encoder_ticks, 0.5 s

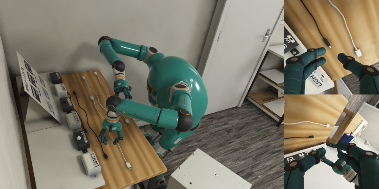R joints 128 42 -77 113 83 -34 -15, 405 210 202, 7 83 -56, -59 48 64, 23, tips 0 -21 145, 12 20 147, -12 20 147. L joints 118 94 -81 102 105 -90 10, 500 363 119, 1 -1 -100, -91 42 -1, 24, tips 0 21 145, 12 -20 147, -12 -20 147. Torso joints 359. Base. Camera 715 1143 985, -33 -75 -57, -94 32 13
3502,2530,1176,3332,2995,1667,1880,23,0,-21,145,12,20,147,-12,20,147,3395,3120,1126,3214,3241,1024,2162,24,0,21,145,12,-20,147,-12,-20,147,359,0,0,2048

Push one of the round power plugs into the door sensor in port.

3502,2530,1176,3332,2995,1667,1880,24,0,-21,145,12,20,147,-12,20,147,3359,3076,1072,3158,3209,1105,2519,24,0,22,146,12,-20,147,-12,-20,147,359,0,0,2048
